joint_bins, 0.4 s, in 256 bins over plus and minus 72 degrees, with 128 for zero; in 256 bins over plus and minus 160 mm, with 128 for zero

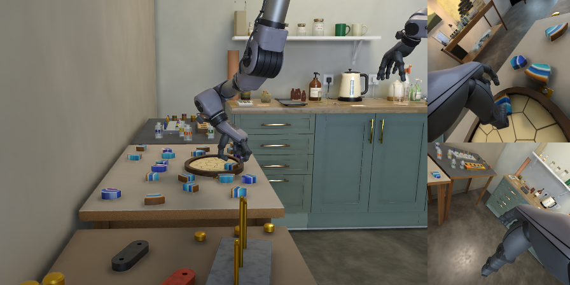R joints -32 43 136 16 -63 34, 344 -357 303, 0 0 -100, 100 0 0, 96, tips 15 -12 123, 26 105 124, 5 106 125, -16 106 122, -40 102 103. L joints 7 8 66 34 -100 -135, 312 275 35, 0 0 -100, 65 76 0, 28, tips 15 -17 109, 24 -76 109, 5 -44 69, -12 -41 61, -27 -38 56. Torso joints 742. Base. Camera -933 743 375, 93 -30 -20, -30 -95 0

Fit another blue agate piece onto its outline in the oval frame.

128 128 128 128 128 128 255 128 128 128 128 128 128 128 128 128 128 128 128 128 128 128 103 122 156 111 117 109 73 128 128 128 128 128 128 128 129 131 128 128 131 128 127 129 128 128 128 128
